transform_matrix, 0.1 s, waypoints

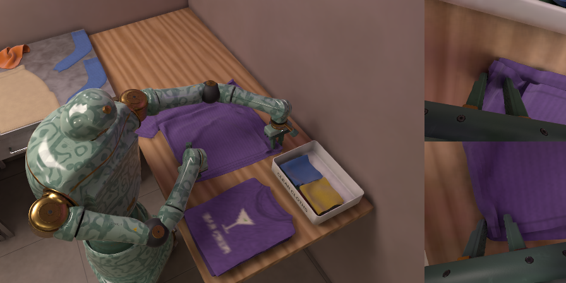R 325 207 816, -24 23 -94, 66 75 1, 29. L 610 491 815, 6 -4 -100, -66 -75 0, 27. Base. Camera 733 -491 1984, -26 59 -77, 93 37 -3
right matrix: -0.707 0.665 -0.241 0.325 0.623 0.747 0.230 0.207 0.333 0.013 -0.943 0.816; gripper: 0.029
left matrix: 0.748 -0.661 0.056 0.610 -0.660 -0.750 -0.043 0.491 0.070 -0.005 -0.998 0.815; gripper: 0.027
base: 0.000 0.000 0.000

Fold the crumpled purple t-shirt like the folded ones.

right matrix: -0.709 0.664 -0.239 0.324 0.624 0.748 0.226 0.206 0.329 0.011 -0.944 0.814; gripper: 0.028
left matrix: 0.746 -0.663 0.061 0.609 -0.661 -0.749 -0.049 0.491 0.078 -0.003 -0.997 0.814
base: 0.000 0.000 -0.001
